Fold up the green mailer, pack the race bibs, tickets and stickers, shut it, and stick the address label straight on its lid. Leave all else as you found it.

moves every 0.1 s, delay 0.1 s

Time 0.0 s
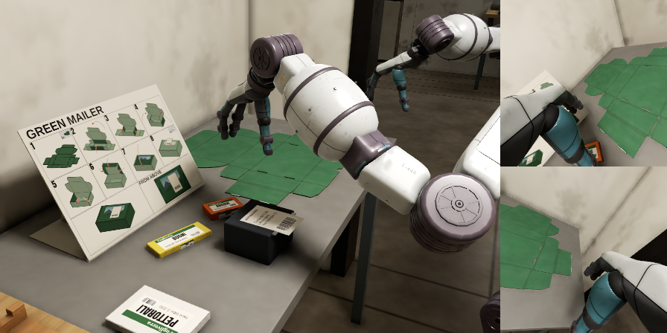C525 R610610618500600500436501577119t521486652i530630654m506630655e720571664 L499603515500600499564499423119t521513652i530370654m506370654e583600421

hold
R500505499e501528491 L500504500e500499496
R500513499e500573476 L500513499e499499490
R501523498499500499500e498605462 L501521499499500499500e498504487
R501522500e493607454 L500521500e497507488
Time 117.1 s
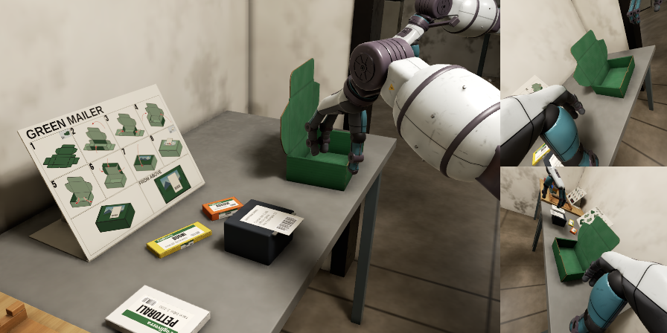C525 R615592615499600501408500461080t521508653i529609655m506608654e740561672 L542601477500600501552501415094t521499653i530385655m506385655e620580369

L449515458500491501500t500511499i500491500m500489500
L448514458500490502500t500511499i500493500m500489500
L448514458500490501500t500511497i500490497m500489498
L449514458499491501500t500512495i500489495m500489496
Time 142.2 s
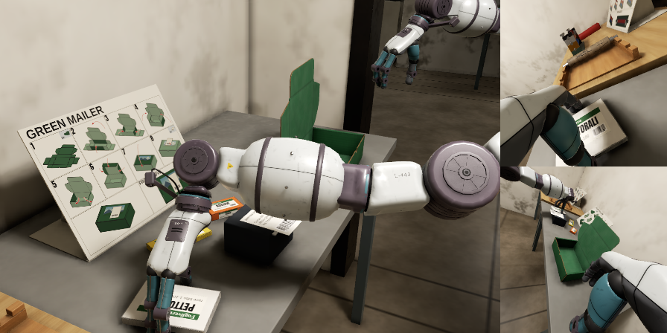C525 R615593615500600501408500461080t521508653i529609655m506608654e740561672 L466645417500600499520501598119t521516651i530368653m506367653e587589430

Lt500489502i500511502m500511501
Lt500488501i500510500m500511500
Lt500489501i500509500m500511501
L500500500t500500501i500502500m500510501
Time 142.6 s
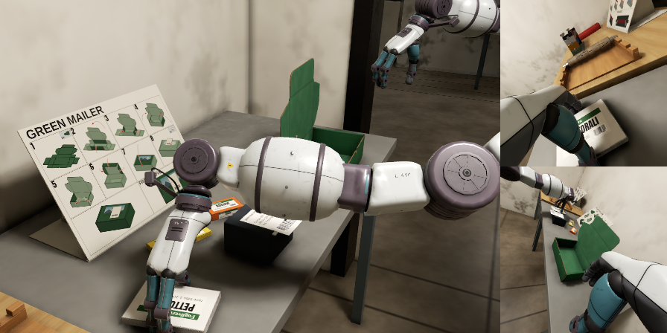C525 R615593615500600501408500461080t521508653i529609655m506608654e740561672 L466645417500600500520500598105t521505654i529380654m506379654e587589429

Lt500505499m500501500
Lt500499500i500505501m500502500
Lt500489502i500509501m500503500
Lt500483503i500512501m500505500
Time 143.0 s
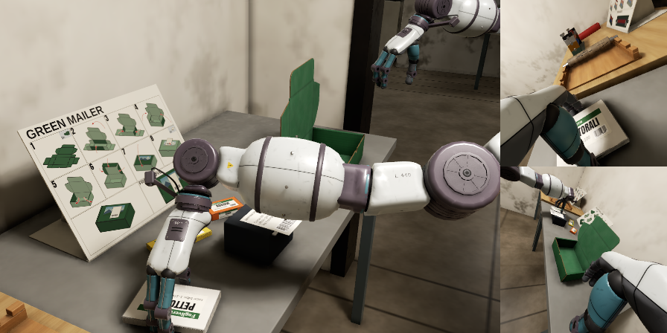C525 R615593615500600502408500461080t521508653i529609655m506608654e740561672 L466644417500600500520500598103t521506654i529383655m506382654e587589429

Lm500505500
Lt501484502i500513501m500507500
hold
Lm500506500
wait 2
L500496500
L500490500
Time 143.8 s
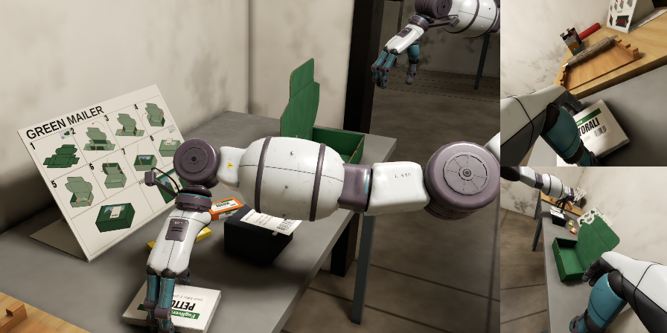C525 R615593615500600501408500461080t521508653i529609655m506608654e740561672 L466644417500600500520500598101t521504654i530384655m506383654e587589429

L500479500500503500500
L500469500500506500500e501494484
L501461500500508500500
L503457502500511500500
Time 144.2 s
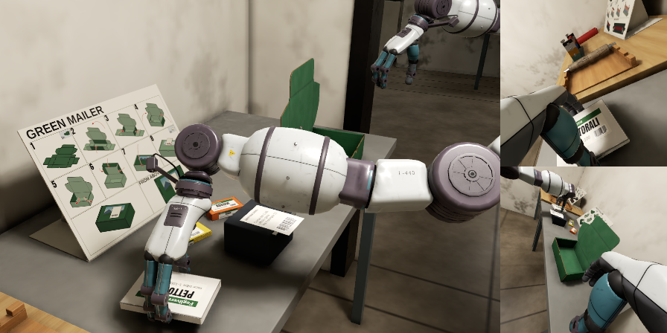C525 R615593615500600501408500461080t521508653i529609655m506608654e740561672 L466633417500600499527501596101t522504654i530384655m506383654e587587424

L510459509501515500500
L519464518501518499500
L528471527500521499500
L534477533500523500500e521512465
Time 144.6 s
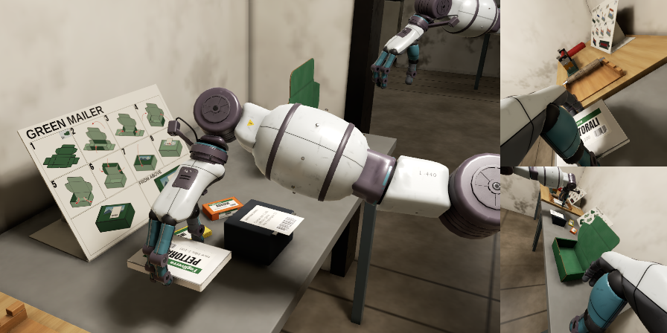C525 R615593615500600501408500461080t521508653i529609655m506608654e740561672 L473618424500600499549501587101t522504654i530384655m506383654e593590412

L538482536501523500500e522511466
L539484537501523499500e519508471
L538485538501523498500e517506476
L538486538501524498500
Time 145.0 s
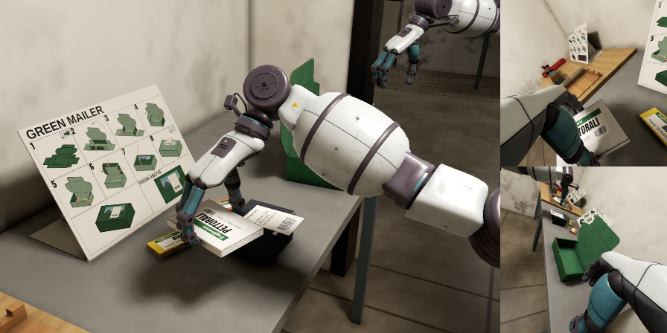C525 R615593615500600501408500461080t521508653i529609655m506608654e740561672 L488612439499600499575501566101t522504654i530384655m506383654e601594400

L539488538501524499500
L539491539501525499500
L539495539501525499500
L539498540501526499500e513501484
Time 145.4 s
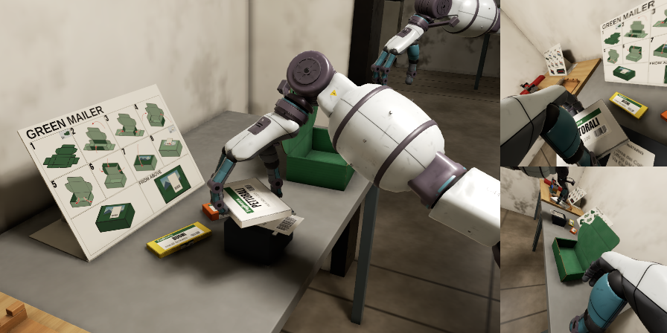C525 R615593615500600501408500461080t521508653i529609655m506608654e740561672 L504608455499600499593501537101t522504654i530384655m506383654e608596392

L539501540501527499500
L539501540501527499500
L539502540501527499500
L538501540501527499500
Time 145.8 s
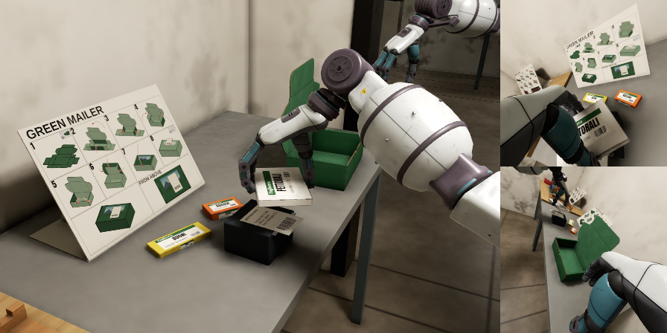C525 R615593615500600501408500461080t521508653i529609655m506608654e740561672 L520608471499600499600501500101t522504654i530384655m506383654e612596387

L538502540501527499500
L539502540501527499500
L539502541501527499500
L537502542501527499500e499503504
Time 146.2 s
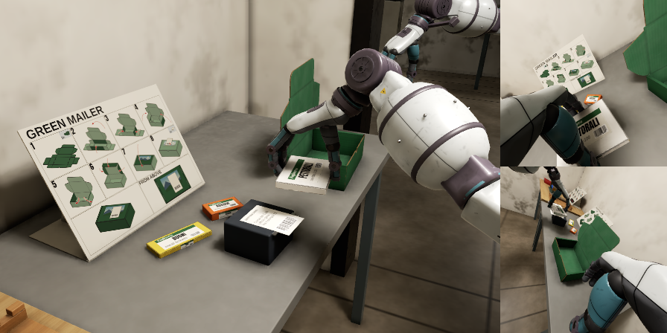C525 R615593615500600501408500461080t521508653i529609655m506608654e739561672 L536609487499600499593500463101t522504654i530384655m506383654e614598386

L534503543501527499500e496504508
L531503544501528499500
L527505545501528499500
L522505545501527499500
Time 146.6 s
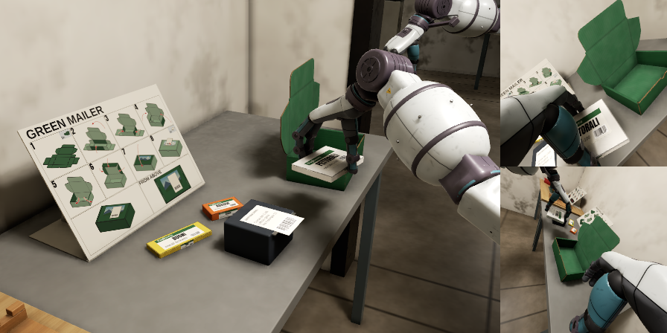C525 R615593615500600502408500461080t521508653i529609655m506608654e739561672 L549610504499600499571500430101t522504654i530384655m506383654e611600391

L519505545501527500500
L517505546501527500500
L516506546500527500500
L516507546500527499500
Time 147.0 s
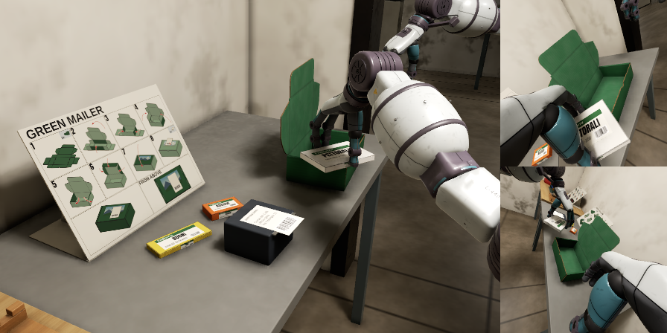C525 R615593615500600502408500461080t521508653i529609655m506608654e739561672 L555613520499600499545500410100t522504654i530384655m506383654e607602400

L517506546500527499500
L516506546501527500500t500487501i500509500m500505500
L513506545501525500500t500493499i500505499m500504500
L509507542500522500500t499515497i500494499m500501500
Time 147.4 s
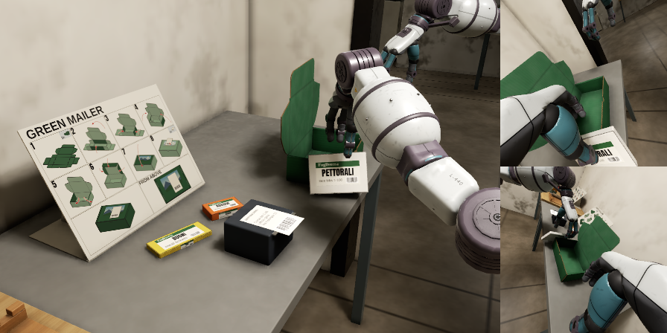C525 R615593615500600502408500461080t521508653i529609655m506608654e739561672 L562615541499600500503500400072t522487656i530398655m506390654e599605420

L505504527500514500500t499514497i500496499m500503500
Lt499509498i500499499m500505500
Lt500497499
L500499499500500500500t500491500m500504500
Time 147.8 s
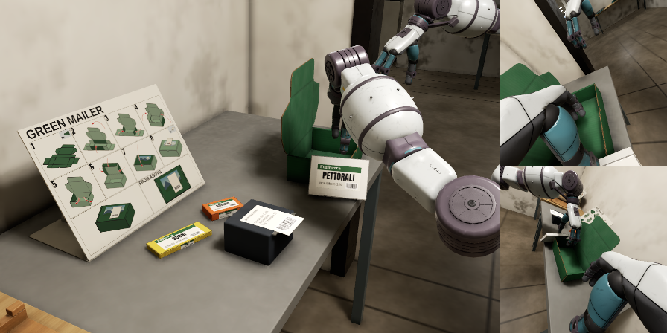C525 R615593615500600501408500461080t521508653i529609655m506608654e739561672 L563617548500600500491500400082t521497653i530396654m506395654e596605428

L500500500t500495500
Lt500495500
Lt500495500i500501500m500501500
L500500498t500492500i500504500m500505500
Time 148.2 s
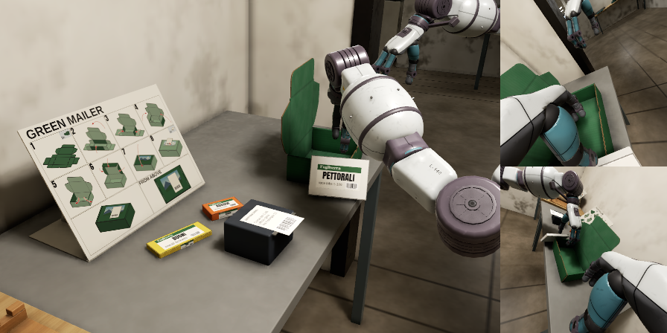C525 R615593616500600501408500461080t521508653i529609655m506608654e740561672 L563617548500600500490500400073t521490653i530397654m506396654e596605428

L499500494500501500500t500490500i500508500m500508500
L499501491500502500500t500489500i500510500m500510500
L498501489500502500500t500489500i500511500m500511500
L498502488500502500500t500490500i500511500m500511500
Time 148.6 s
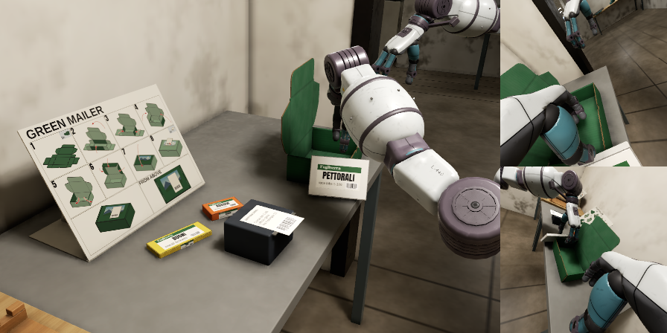C525 R615593615500600501408500461080t521508653i529609655m506608654e740561672 L563617545499600500488500401051t522478653i530407654m506407654e597605426

L497501487500503500500t500491500i500504500m500505500
L498502487500503499500t500498500i500504500m500504500
L498501487500503499500t500497500
L498502487500502500500t500496499i500504500m500503500
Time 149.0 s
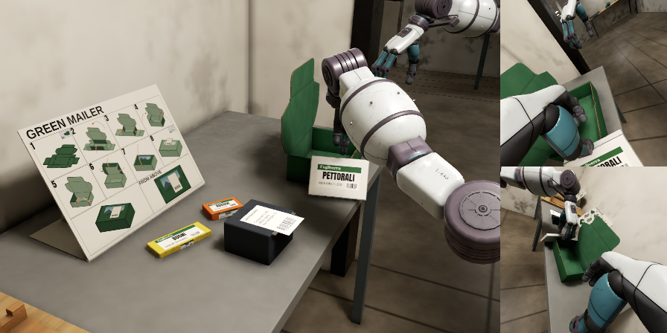C525 R615593615500600501408500461080t521508653i529609655m506608654e740561672 L562617540500600500484500401038t522472653i529414654m506414654e598605422

L498501488500503500500t499500500i500499500m499500500
L498501488500503500500t500498500i501500500m500501500
L497501488500503500500t500500501m500499500
L498501489t500499500i500501500
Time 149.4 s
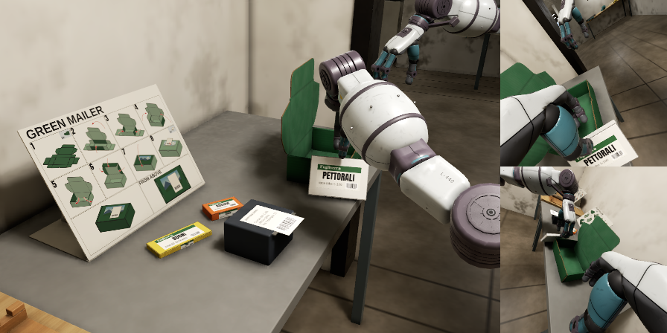C525 R615593615500600501408500461080t521508653i529609655m506608654e740561672 L561618535500600500481500402034t521469653i530414654m506415654e599604418

L499501491500501500500
L499501495500501500500
hold
L500500500
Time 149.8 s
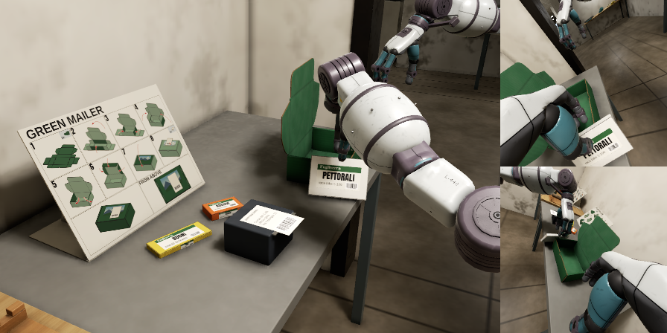C525 R615593615500600501408500461080t521508653i529609655m506608654e740561672 L561618532500600501479501402034t521469653i530415654m506414654e599604416

hold
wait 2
L500507502
L500513504500499500500
L500517503
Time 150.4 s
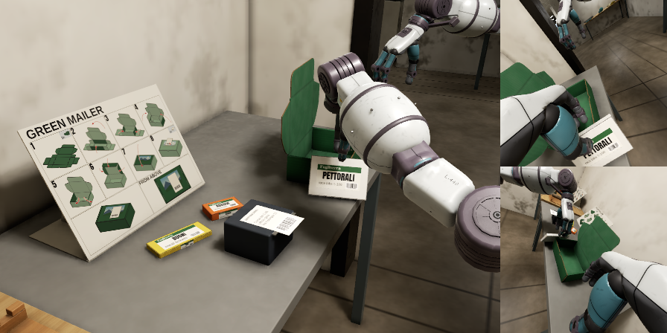C525 R615592615500600502408500461080t521508653i529609655m506608654e740561672 L561620533500600501479500402034t521469653i530415654m506414654e600605416

L500515501
L500511500
hold
L499500498
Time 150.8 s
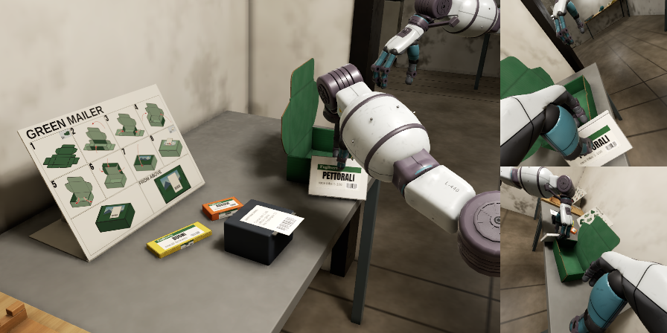C525 R615593615500600501408500461080t521508653i529609655m506608654e740561672 L561625533500600500480500402034t521469653i530415654m506414654e601606416

L499500495
L498500491
L498501489
L498501488
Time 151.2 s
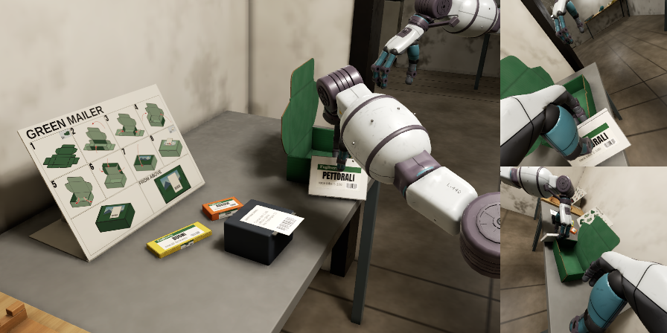C525 R615593615500600501408500461080t521508653i529609655m506608654e740561672 L560625531500600501480500402034t521469653i530415654m506414654e602606413

L498502489
L497504489
L497506490m500501500
L498509490
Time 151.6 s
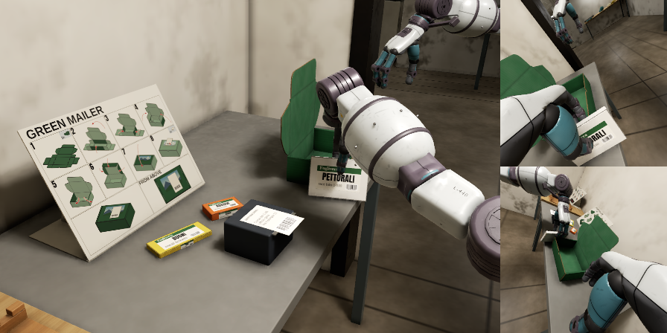C525 R615592615499600501408500461080t521508653i529609655m506608654e740561672 L560625527500600501480501402035t521469653i530414654m506414654e603605410

L498511491
L498513492498500500500i501502501
L498513493
L499513496
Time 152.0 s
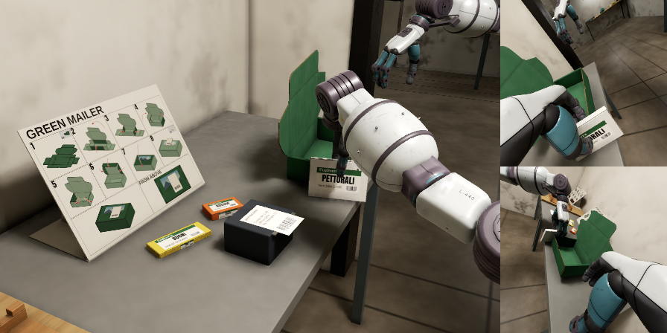C525 R615592615499600501408500461080t521508653i529609655m506608654e740561672 L559626524500600502480502402031t521469653i530419653m506416654e605605408

Li500494502m500497501
Li500491503
Li500488503m499495502
Li501487503m499494502
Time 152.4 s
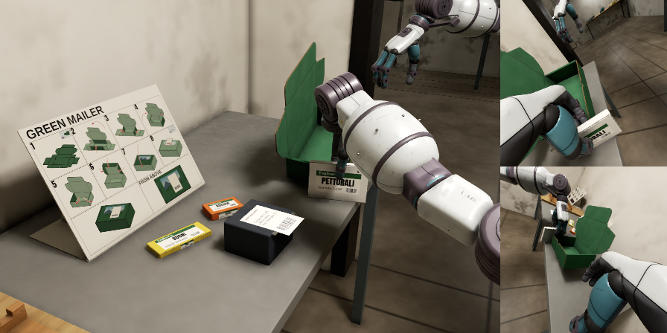C525 R615592615499600502408500461080t521508653i529609655m506608654e739561672 L558626523500600502480502402028t521469653i530423653m506418653e605605407

Li501485503
Li501484503m500494502
Li501484503
Li501485503
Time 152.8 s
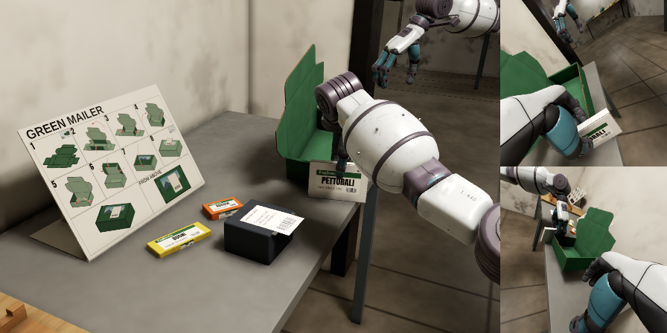C525 R615592615499600502408500461080t521508653i529609655m506608654e740561672 L558626523500600502480502402033t521469653i529418654m506414654e605605407

Li501486503
Li502487503m500500501
Lm500502500
Li501495501m500503499
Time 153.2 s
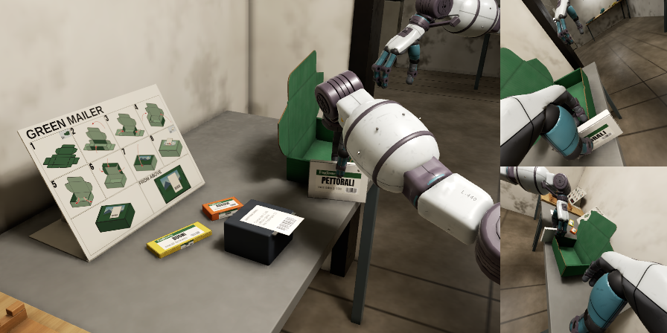C525 R615592615499600502408500461080t521508653i529609655m506608654e740561672 L559625523500600503480503402041t521469653i530404656m506411656e605605407

Li500504499m500503499
L500515500t500496500i500513498m500506499
L500514501m500506499
L500513502i500509499m500506500
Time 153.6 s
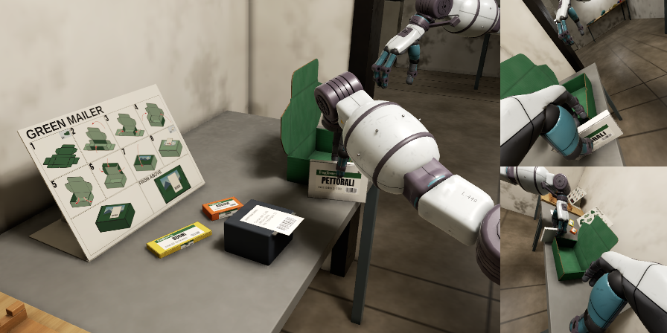C525 R615592615499600502408500461080t521508653i529609655m506608654e740561672 L559625524501600504480504402037t521467653i530404656m506416655e605606408

L501513502t500497500i500508499m500505500
L501512503t500497500i500505500m500505500
L501511504m500505500
L501510505t500496500i500500502m500505500
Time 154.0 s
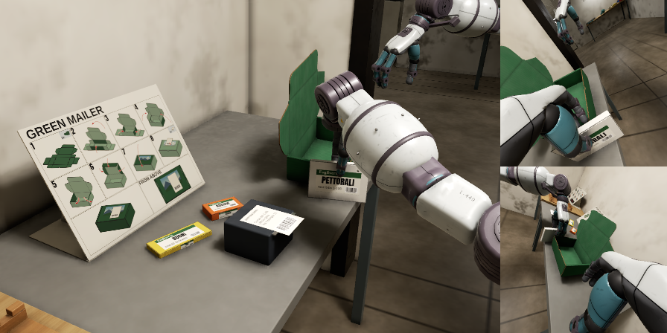C525 R615592615499600502408500461080t521508653i529609655m506608654e739561672 L559626525500600503480503402022t522464653i530420653m506423654e604606409

L501509505t500496500i500499502m500505500
L501508505t500496500i500498502m500505500
L501508505t499500500i500499502m500501500
L502508504i500499502
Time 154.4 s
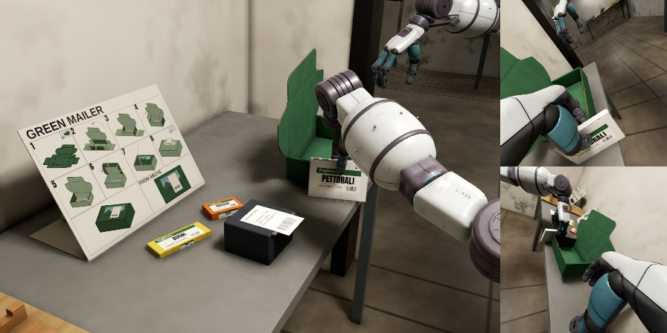C525 R615592615499600502408500461080t521508653i529609655m506608654e740561672 L559625527500600502480502402015t522461654i529425653m506427655e603606411

L502508504
Lt500493498i500497501m500503499
Lt502484496i500500499m500505498
Lt502477493i500506498m500508497
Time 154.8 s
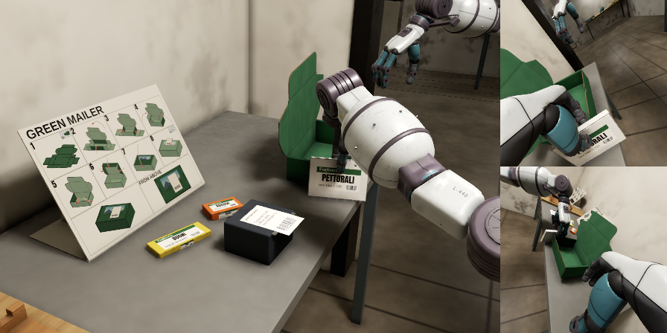C525 R615592615499600502408500461080t521508653i529609655m506608654e740561672 L560625528500600501480501402014t521461653i529427653m506428655e603606412

Lt502478493i500508497
Li500508498m501508496
Lt502480494
Lm501508497
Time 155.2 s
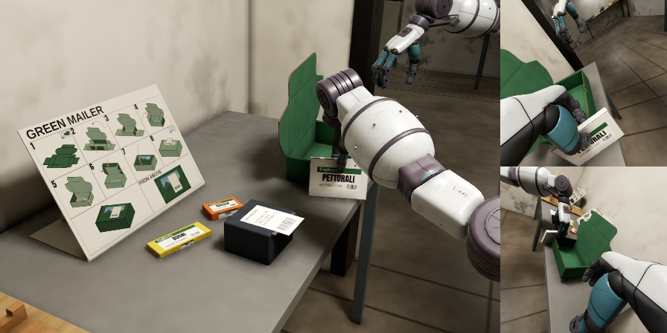C525 R615592615499600502408500461080t521508653i529609655m506608654e740561672 L560625528500600501480501402011t522459653i529427652m506428654e603606412

L500508501
L501508503
L501508505
L501508505
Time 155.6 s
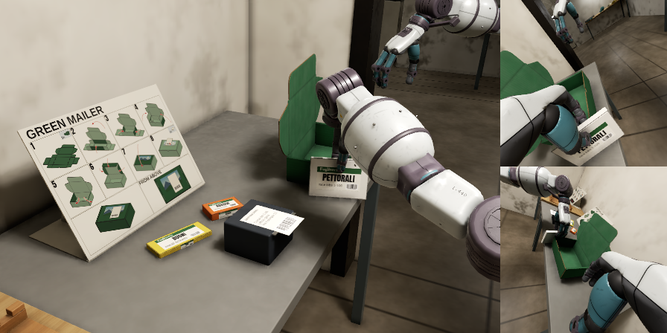C525 R615592615499600502408500461080t521508653i529609655m506608654e740561672 L560625529500600501480501402011t522458653i529426653m506428655e603606413

L501507505
L500507504499500500500
L500506504
L500505503
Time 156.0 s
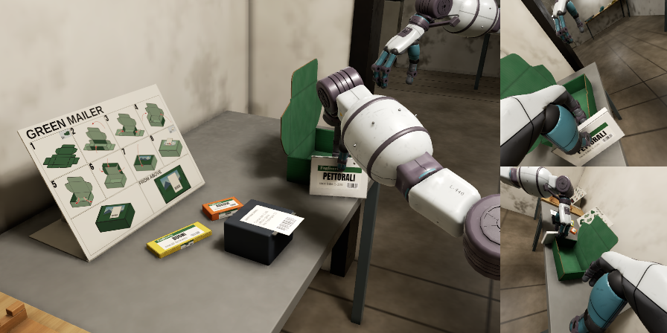C525 R615592615499600502408500461080t521508653i529609655m506608654e739561672 L560625531500600501480501402011t522459653i529427653m506428655e602606414

L500502503
L500499501
L500492500
L500483498
